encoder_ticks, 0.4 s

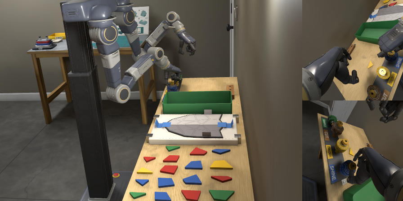R joints -48 11 -5 101 -3 -74 7, 337 130 90, 0 1 -100, 69 73 1, 21, tips 15 21 107, 18 70 108, 7 44 67, -10 42 58, -22 41 53. L joints 60 29 -36 112 -126 106 151, 416 268 213, -5 -7 -100, -82 58 0, 24, tips 16 -19 106, 17 -74 107, 6 -43 74, -10 -40 66, -21 -39 60. Torso joints 648. Base. Camera 536 -1764 775, -16 91 -38, 99 14 -8
1497,2169,1994,3194,2010,1206,2123,21,15,21,107,18,70,108,7,44,67,-10,42,58,-22,41,53,2730,2379,1633,3321,609,3253,3771,24,16,-19,106,17,-74,107,6,-43,74,-10,-40,66,-21,-39,60,648,0,0,2048

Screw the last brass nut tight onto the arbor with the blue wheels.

1499,2161,1994,3203,2011,1202,2121,18,17,24,107,17,70,108,7,44,73,-10,41,64,-22,40,58,2731,2378,1633,3322,609,3253,3771,25,16,-20,106,16,-74,108,6,-44,74,-10,-40,66,-21,-39,59,648,0,0,2048
